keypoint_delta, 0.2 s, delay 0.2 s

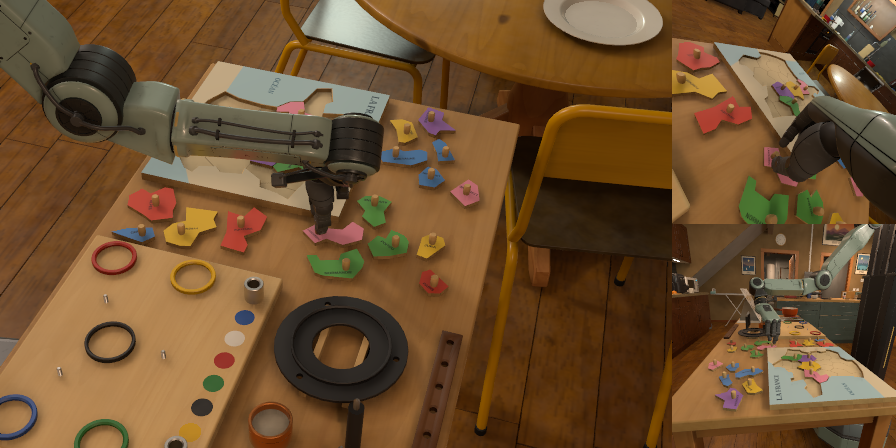R 15 974 1057, 0 100 0, -17 0 99, 9, tips 20 36 149, 21 76 150, 8 52 90, -14 48 79. Base. Camera 1019, 3 68 73, 100 -4 0

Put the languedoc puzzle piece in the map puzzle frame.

R500514500500501508502501493t500505500i501494500m500500500r500500499
